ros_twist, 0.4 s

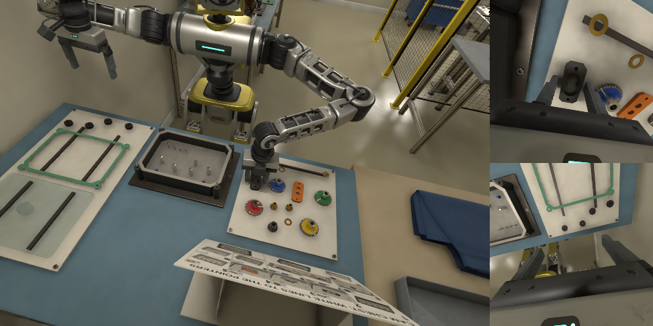R 281 -319 257, 0 -5 -100, -5 -100 5, 110. L 379 219 14, 0 0 -100, -12 99 0, 50. Base. Camera 873 196 692, -63 -3 -77, -17 98 11

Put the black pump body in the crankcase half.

right_twist: {linear: {x: 0.000, y: 0.000, z: 0.000}, angular: {x: 0.00, y: 0.00, z: 0.00}}
right_gripper: {position: 0.110}
left_twist: {linear: {x: 0.001, y: -0.001, z: -0.001}, angular: {x: 0.00, y: 0.00, z: 0.00}}
left_gripper: {position: 0.028}
cmd_vel: {linear: {x: 0.000, y: 0.000}, angular: {z: 0.000}}
